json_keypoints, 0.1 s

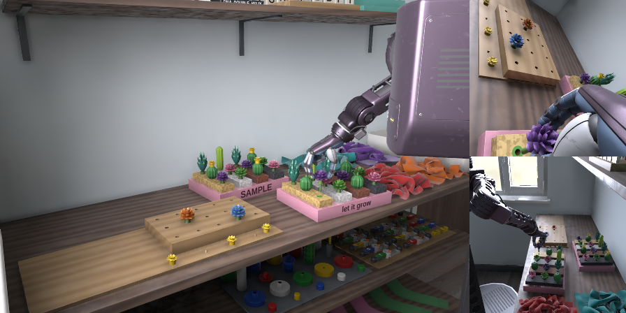R 249 -367 900, 1 1 -100, 100 9 1, 31, tips 12 16 104, 20 59 106, 5 61 105, -9 35 47, -18 35 42. Base. Camera 198 674 1227, 26 -93 -26, -96 -27 -2
{"arm": {"points": [247.8, -367.9, 1020.0, 223.0, -369.4, 899.8, 274.1, -365.0, 900.1], "thumb": [11.9, 16.3, 104.4], "index": [19.7, 59.4, 105.7], "middle": [5.0, 60.9, 105.1], "ring": [-8.8, 35.4, 47.2], "little": [-18.3, 35.3, 42.4]}, "base": [0.0, 0.0, 0.000]}

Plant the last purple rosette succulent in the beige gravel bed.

{"arm": {"points": [248.3, -369.4, 1014.8, 229.5, -367.3, 894.9, 266.1, -364.2, 894.8], "thumb": [12.6, 31.3, 101.4], "index": [18.8, 52.0, 104.2], "middle": [4.9, 53.1, 103.0], "ring": [-9.0, 35.5, 47.1], "little": [-18.0, 35.3, 42.3]}, "base": [0.1, 0.0, 0.000]}
